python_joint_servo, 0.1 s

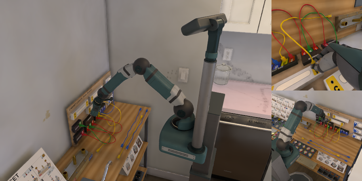R joints -1 44 93 12 -120, 718 -30 1022, 68 -51 -52, -4 69 -72, 1, tips 15 35 125, 17 58 126, 7 45 63. Torso joints 752. Camera -151 1131 1940, 36 -81 -47, -91 -41 0
arm.servo_j([-0.011, 0.769, 1.617, 0.210, -2.102])
arm.gripper.move(0.001)
arm.move_thumb(0.015, 0.035, 0.125)
arm.move_index(0.017, 0.058, 0.126)
arm.move_middle(0.007, 0.045, 0.063)
torso.move(0.752)

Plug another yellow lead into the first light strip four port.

arm.servo_j([-0.010, 0.781, 1.590, 0.223, -2.103])
arm.gripper.move(0.000)
arm.move_thumb(0.015, 0.047, 0.121)
arm.move_index(0.018, 0.045, 0.121)
